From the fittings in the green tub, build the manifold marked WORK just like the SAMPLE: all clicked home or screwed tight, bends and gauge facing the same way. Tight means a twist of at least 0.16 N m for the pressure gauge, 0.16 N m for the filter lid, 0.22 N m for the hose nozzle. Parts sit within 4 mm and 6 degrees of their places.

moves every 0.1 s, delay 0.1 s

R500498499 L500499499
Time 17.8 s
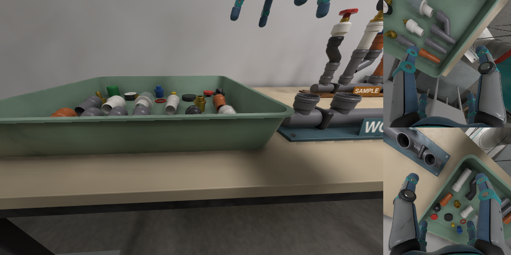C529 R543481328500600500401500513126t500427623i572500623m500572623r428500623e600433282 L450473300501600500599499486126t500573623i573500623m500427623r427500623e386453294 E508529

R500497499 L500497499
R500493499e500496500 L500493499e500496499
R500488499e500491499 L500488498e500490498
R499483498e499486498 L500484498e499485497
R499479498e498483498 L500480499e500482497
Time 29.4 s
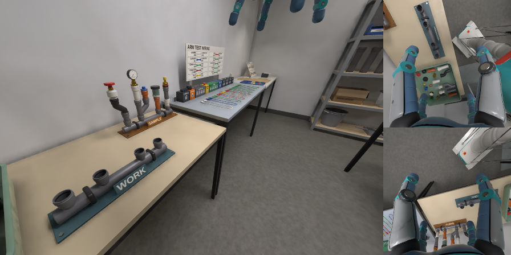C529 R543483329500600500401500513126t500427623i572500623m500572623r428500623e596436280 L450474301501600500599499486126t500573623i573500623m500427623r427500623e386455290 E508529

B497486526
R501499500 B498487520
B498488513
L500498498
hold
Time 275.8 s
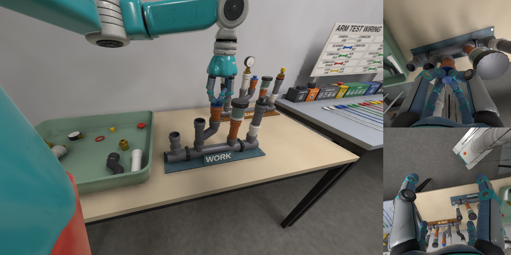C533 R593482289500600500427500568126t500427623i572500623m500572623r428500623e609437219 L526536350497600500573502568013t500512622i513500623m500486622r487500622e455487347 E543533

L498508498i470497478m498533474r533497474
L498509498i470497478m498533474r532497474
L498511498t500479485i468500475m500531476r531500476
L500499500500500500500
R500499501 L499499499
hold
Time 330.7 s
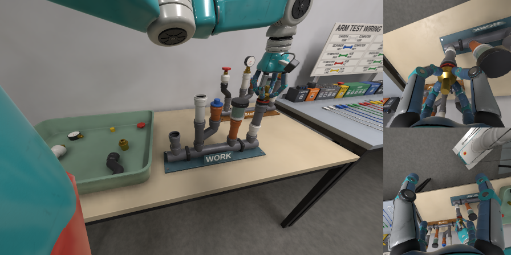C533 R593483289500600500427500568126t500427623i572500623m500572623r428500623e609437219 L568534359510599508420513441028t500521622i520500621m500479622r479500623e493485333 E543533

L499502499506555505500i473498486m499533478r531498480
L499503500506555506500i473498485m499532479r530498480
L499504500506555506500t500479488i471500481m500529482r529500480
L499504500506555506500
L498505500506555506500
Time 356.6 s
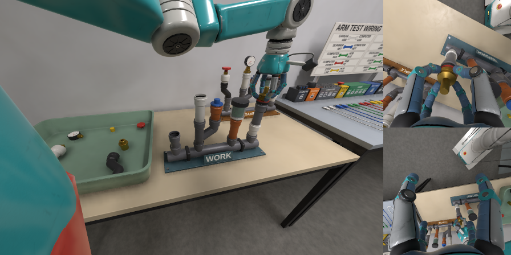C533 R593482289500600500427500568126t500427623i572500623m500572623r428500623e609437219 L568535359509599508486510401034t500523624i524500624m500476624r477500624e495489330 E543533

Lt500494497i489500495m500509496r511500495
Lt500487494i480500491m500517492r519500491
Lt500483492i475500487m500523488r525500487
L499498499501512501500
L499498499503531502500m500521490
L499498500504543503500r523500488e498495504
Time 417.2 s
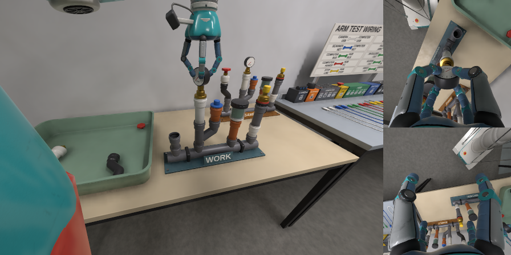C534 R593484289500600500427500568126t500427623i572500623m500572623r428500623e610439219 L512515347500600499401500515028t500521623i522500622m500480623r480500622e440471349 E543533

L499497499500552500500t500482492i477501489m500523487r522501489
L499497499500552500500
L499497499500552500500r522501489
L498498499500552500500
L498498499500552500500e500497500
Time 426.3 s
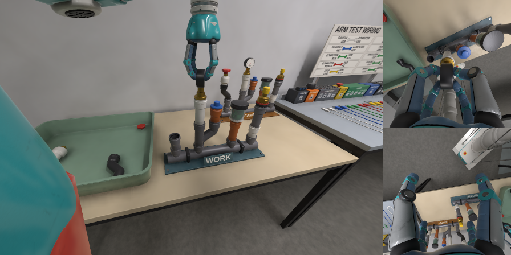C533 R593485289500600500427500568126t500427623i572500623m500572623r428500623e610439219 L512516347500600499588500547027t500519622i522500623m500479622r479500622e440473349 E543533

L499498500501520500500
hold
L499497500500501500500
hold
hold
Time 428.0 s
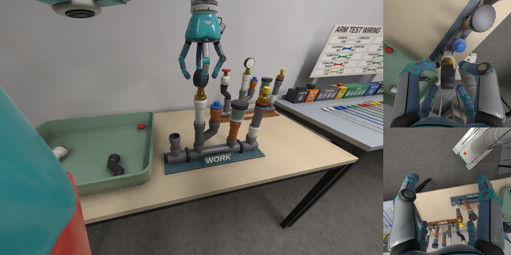C533 R593485289500600500427500568126t500427623i572500623m500572623r428500623e610439219 L512516347500600500599500511060t500537623i537500623m500464623r463500623e440473349 E543533

L499498499500453500500e500498500
L500498499501448500500
L500498499501447500500
L499498499500447500500
L499498499500447500500
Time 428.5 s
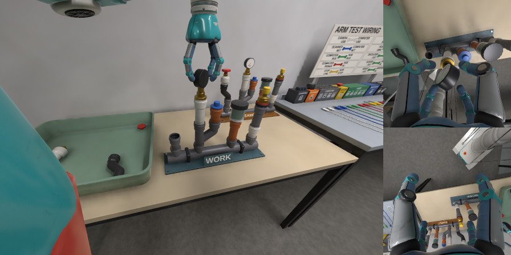C533 R593485289500600500427500568126t500427623i572500623m500572623r428500623e610439219 L512516347500600500552500585060t500537623i537500623m500464623r463500623e440473349 E543533

L499498499500448500500e500498500
L500498499500448500500
L499498499500447500500
L499499499500447500500
L499498500500447500500
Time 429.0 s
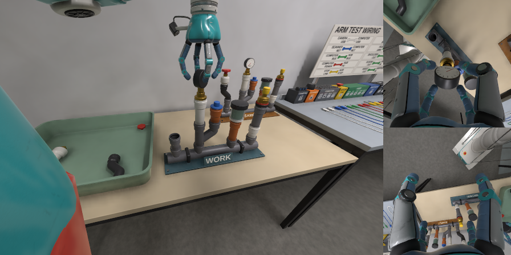C533 R593485289500600500427500568126t500427623i572500623m500572623r428500623e610439219 L512516347500600499468501595060t500537623i537500623m500464623r463500623e440472349 E543533

L500498499500447500500e500497501
L500498499500447500500
L499498499500448500500
L499497500500448500500
L499499499500447500500
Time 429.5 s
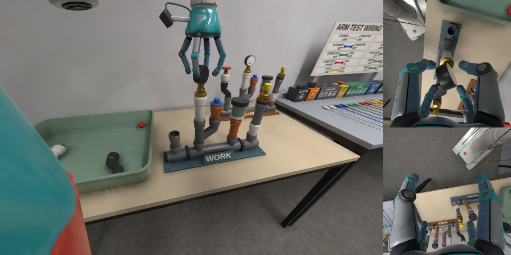C533 R593483289500600500427500568126t500427623i572500623m500572623r428500623e609438219 L512514347500600499401501516060t500537623i537500623m500464623r463500623e439469349 E543533

L500498499500447500500
L500498499500447500500
L499498499500447500500
L499498499500448500500
L499498500500447500500
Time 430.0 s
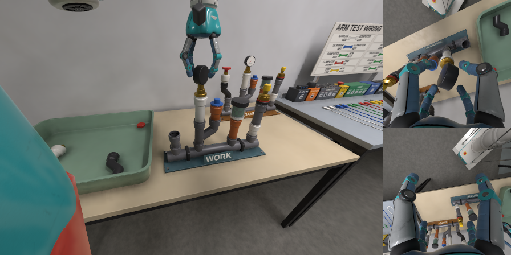C533 R593483289500600500427500568126t500427623i572500623m500572623r428500623e609438219 L512514347500600500432500427060t500537623i537500623m500464623r463500623e440470349 E543533

L499498500500447500500
L499498499500447500500e499496500
L499498499500459500500
L500498499500480500500
hold
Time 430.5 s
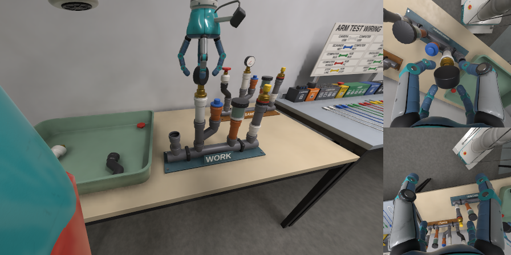C533 R593483289500600500427500568126t500427623i572500623m500572623r428500623e610439219 L512514347501600500507499400060t500537623i537500623m500464623r463500623e439469349 E543533

hold
hold
Lt500496500i495500500m500505500r504500500
hold
Lt500496500m500505500r505500500
Lt500496500i495500500m500505500r504500500
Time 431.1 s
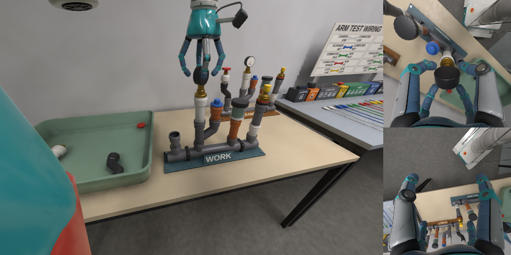C533 R593483289500600500427500568126t500427623i572500623m500572623r428500623e610439219 L512514347500600499512499401055t500535623i534500623m500467623r465500623e440469349 E543533

Lt500496500i495500500m500505500r504500500
Lt500496500m500505500r504500500
Lt500496500i496500500m500505500r504500500
Lt500496500i496500500m500505500r504500500
Lt500496500i496500500m500505500r504500500
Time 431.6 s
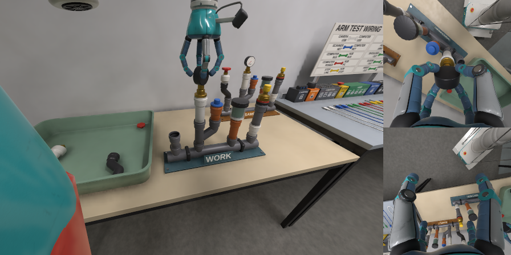C533 R593483289500600500427500568126t500427623i572500623m500572623r428500623e610439219 L512514347500600499511499401042t500529623i528500623m500473623r471500623e440469349 E543533

Lt500496500i496500500m500505500r504500500
Lt500496500i496500500m500506500r504500500
Lt500496500i495500500m500500499r504500500
L499498499500511500500t500501500i501500500m500500499r504500500
L499499499500532500500i501500500r504500500
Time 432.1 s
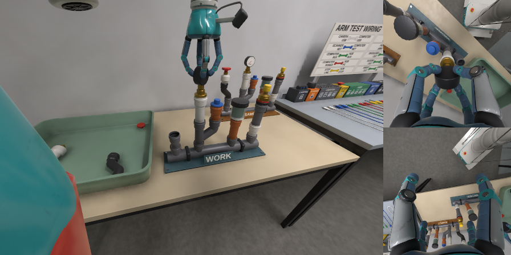C533 R593483289500600500427500568126t500427623i572500623m500572623r428500623e610439219 L512514347500600499511499401034t500524623i523500623m500477624r476500623e440469349 E543533

L499499499500548500500t500491496i487500494m500516494r511500495
L499498499500552500500t500480491i473500486m500528486r522500488
L499498499500553500500t500474486i466500478m500535477r530500480
L499497499500553499500i468500479m500534478r529500481
L499497499500553499500t500477487i468500480
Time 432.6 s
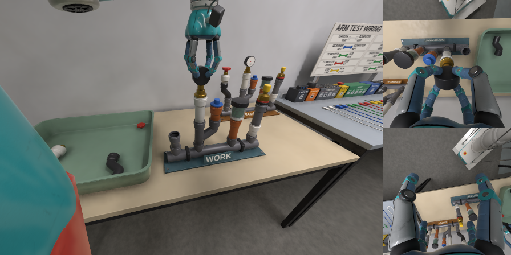C533 R593483289500600500427500568126t500427623i572500623m500572623r428500623e609439219 L512515347500600499437499423029t500522622i521500622m500479623r480500622e440470349 E543533

L499497499500553500500
L499497499500553500500e500496500
L499497499500553500500
L499497499500553500500
L499497499500553500500
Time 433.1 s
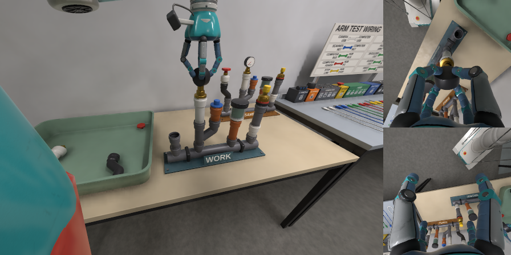C533 R593484289500600500427500568126t500427623i572500623m500572623r428500623e610439219 L512515347500600499402501520029t500521622i521500622m500479623r480500622e439471349 E543533

L499497499500553500500
L499497499500553500500
L499497499500553500500
L499497499500553500500
L499497499500553500500
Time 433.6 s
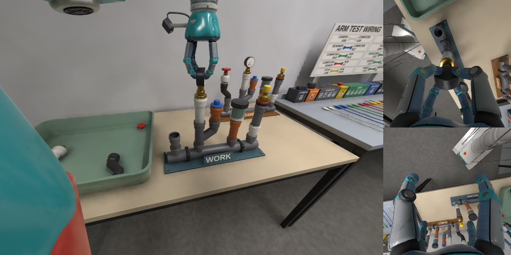C533 R593484289500600500427500568126t500427623i572500623m500572623r428500623e610439219 L512515347500600499453501588029t500521622i521500623m500479623r480500622e439471349 E543533

L499497499500552500500
L499497499500552500500e501498500
L499497499501553500500
L499497499501553500500
L499497499500553501500
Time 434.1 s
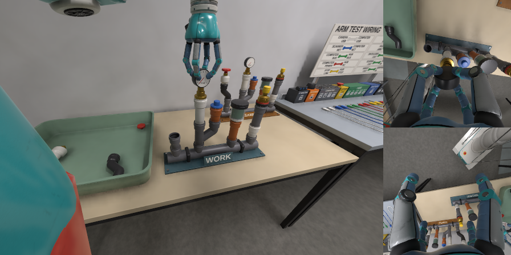C533 R593484289500600500427500568126t500427623i572500623m500572623r428500623e610439219 L512516347500600499547500588029t500521622i520500623m500479623r480500622e440472349 E543533

L499497500500553501500
L499497500500553500500
L499497499500541500500
L499497499501520500500
hold
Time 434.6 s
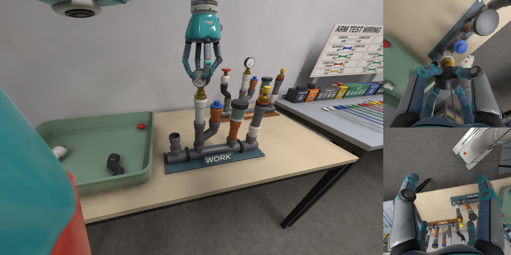C533 R593485289500600500427500568126t500427623i572500623m500572623r428500623e610439219 L512516347500600499599500516029t500521622i520500623m500479623r480500622e440472349 E543533

hold
L499497500500500500500
hold
hold
Lt500488494i482500491m501519491r516500492
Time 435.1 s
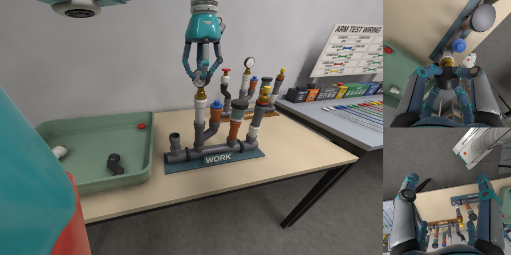C533 R593485289500600500427500568126t500427623i572500623m500572623r428500623e610439219 L512516347500600499599500512029t500522622i521500623m500479623r480500622e440472349 E543533

Lt500501500i499500500m500501500r501500500
Lt500501500i501500500m500499500r499500500
Lt500502500i502500500m500498500r498500500
L499498499t500503500i503500500m500497500r497500500
Lt500508500i509500500m500491500r492500500
Lt500514500i516500499m500485499r485500500
Lt500510500i512500499m500488499r488500500
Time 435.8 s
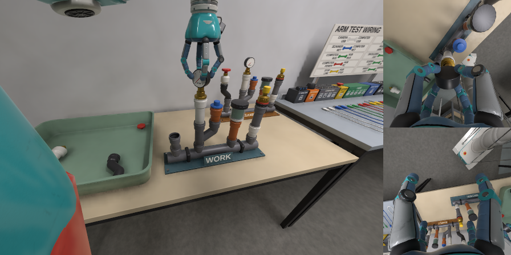C533 R593485289500600500427500568126t500427623i572500623m500572623r428500623e610439219 L512516347500600500599500512044t500529623i528500623m500472624r473500622e440472349 E543533

Lt500505500i507500500m500493500r493500501
Lm500498500
L499498499500488500500
L499498499500468500500e500498500
L500499499500453500500
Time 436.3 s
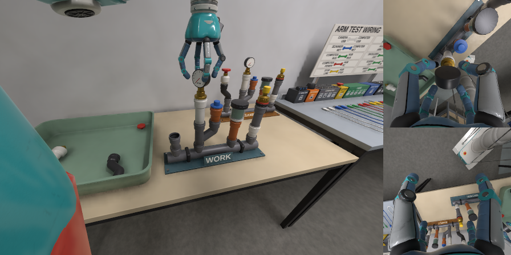C533 R593485289500600500427500568126t500427623i572500623m500572623r428500623e610439219 L512516347500600499597500525061t500537623i537500623m500463623r464500623e440472349 E543533

L500498499500448500500
L499498499500447500500
L499498500500447500500
L499498500501447500500e500498500
L500498499501448501500
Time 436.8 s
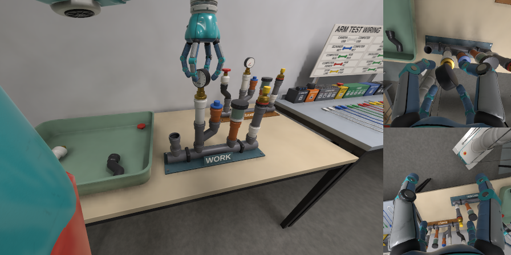C533 R593485289500600500427500568126t500427623i572500623m500572623r428500623e610439219 L512516347500600499525501597061t500537623i537500623m500463623r464500623e440472349 E543533

L500498499500448500500
L499499499500447500500
L498498499500447500500
L499498499500447500500e500498500
L500498499500447500500
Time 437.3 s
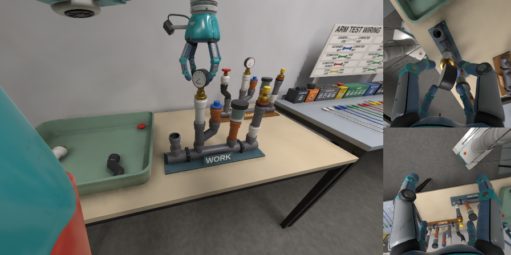C533 R593485289500600500427500568126t500427623i572500623m500572623r428500623e610439219 L512516347500600499441501581061t500537623i537500623m500463623r464500623e440472349 E543533

L500498499500447500500
L499498499500448500500
L499498500500448500500
L499498500500447500500e500498500
L500498499500447500500
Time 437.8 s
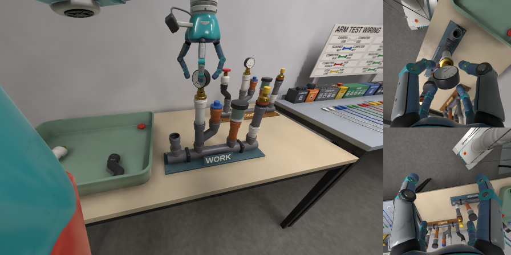C533 R593485289500600500427500568126t500427623i572500623m500572623r428500623e610439219 L512516347500600499400500497061t500537623i537500623m500463623r464500623e440472349 E543533

L500498499500447500500
L499498499500447500500
L499498499500448500500
L499498499500448500500e500498500
L500498499500447500500
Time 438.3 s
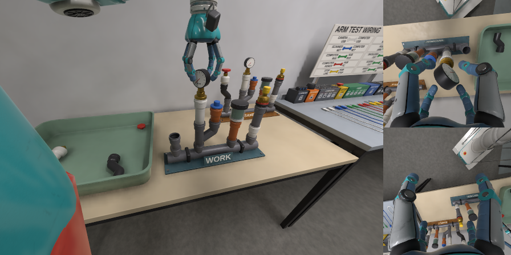C533 R593485289500600500427500568126t500427623i572500623m500572623r428500623e610439219 L512516347500600499456500410061t500537623i537500623m500463623r464500623e439472349 E543533

L500498499501447500500
L499499499500459500500
L499499499500480500500
L499498500
hold
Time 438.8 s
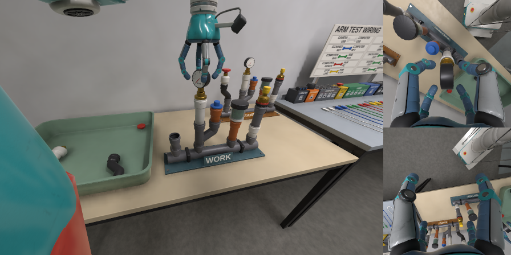C533 R593485289500600500427500568126t500427623i572500623m500572623r428500623e610439219 L512516347500600500512500401061t500537623i537500623m500463623r464500623e439472349 E543533

L499498499500500500500
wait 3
Lt500496500i496500500m500504500r505500500
Li495500500m500505500
Lt500495500i495500500r506500500
Lt500496500i495500500m500505500r506500500
Lt500496500i495500500m500505500r506500500
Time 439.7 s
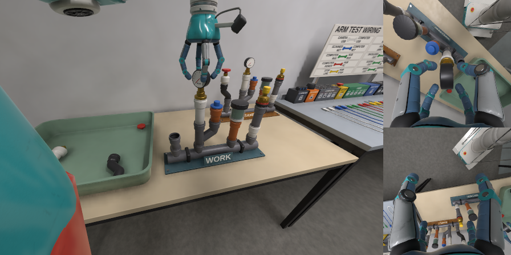C533 R593485289500600500427500568126t500427623i572500623m500572623r428500623e610439219 L512516347500600500512500401053t500533623i533500623m500467623r468500623e439472349 E543533

Lt500496500i495500500m500505500r506500500
Lt500496500i495500500m500505500r506500500
Lt500496500i495500500m500505500r506500500
Lt500496500i495500500m500505500r506500500
Lt500496500i495500500m500505500r501500499
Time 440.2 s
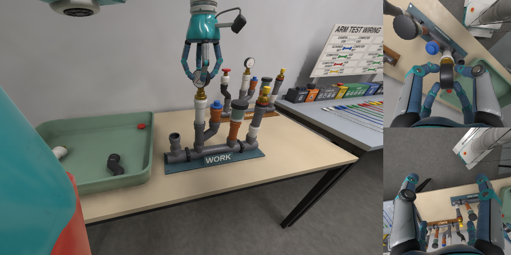C533 R593485289500600500427500568126t500427623i572500623m500572623r428500623e610439219 L512516347500600500512500401040t500527623i526500623m500474623r476500624e439472349 E543533

Lt500496500i500500499m500505500
Lt500496500i501500500m500500499
Lt500496501m500499500
Lt500493497i485500495m500514495r514500495
Lt500484491i472500486m500527486r526500487
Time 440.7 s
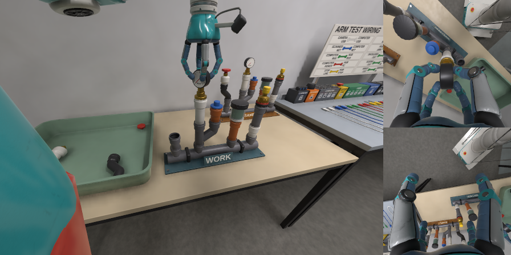C533 R593485289500600500427500568126t500427623i572500623m500572623r428500623e610439219 L512516347500600500512500401032t500521624i526500623m500476623r477500623e439472349 E543533

L500498500t500481488i469500482m500531481r529500483
L500497499500504500500m500530482r528500483
L500497499500522500500i471500483r529500483
L500497499500541500500i470500482m500530481r529500482
L499497499500550499500t500481489m500531481r530500482
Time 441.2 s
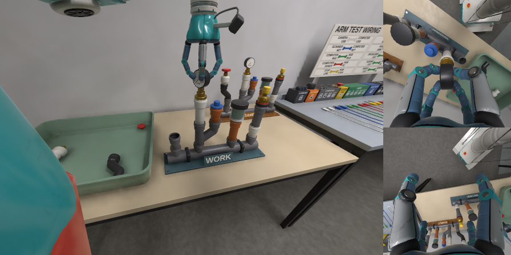C533 R593485289500600500427500568126t500427623i572500623m500572623r428500623e610439219 L512516347500600500490500401027t500519622i522500622m500479622r479500622e440472349 E543533

L499497499500553499500i469500481r530500481
L499497499500553500500m500532480r531499481
L500497499500553500500t500480488i468499480m500532479r531499480e501497500
L500497499500553500500
L499497499500553500500
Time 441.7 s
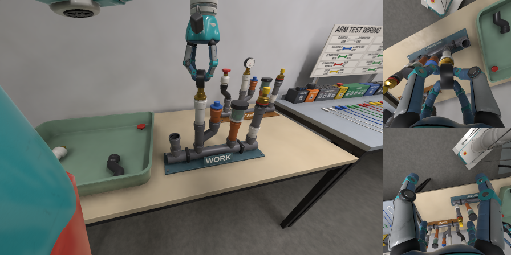C534 R593485289500600500427500568126t500427623i572500623m500572623r428500623e610440219 L512517347501600500412501453027t500519622i522500622m500479622r479500622e439473349 E543533

L499497499500553501500
L499497499500553501500
L499497499500553500500
L498497499500552500500
L498497499500552501500
